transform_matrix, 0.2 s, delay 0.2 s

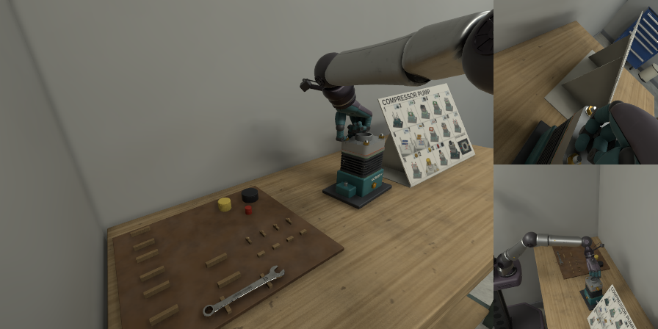R 639 -349 173, 0 -1 -100, 13 -99 1, 8, tips 17 30 107, 18 63 108, 7 44 74, -10 40 65, -22 40 59. Base. Camera 178 225 417, 82 -41 -40, -48 -87 -9
matrix: 0.991 0.134 -0.003 0.639 0.134 -0.991 -0.007 -0.349 -0.004 0.006 -1.000 0.173; gripper: 0.008; thumb: 0.017 0.030 0.107; index: 0.018 0.063 0.108; middle: 0.007 0.044 0.074; ring: -0.010 0.040 0.065; little: -0.022 0.040 0.059
base: 0.000 0.000 0.000

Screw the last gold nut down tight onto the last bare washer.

matrix: 0.864 0.503 0.003 0.640 0.503 -0.864 0.004 -0.349 0.004 -0.002 -1.000 0.173; ring: -0.010 0.040 0.066; little: -0.021 0.039 0.059
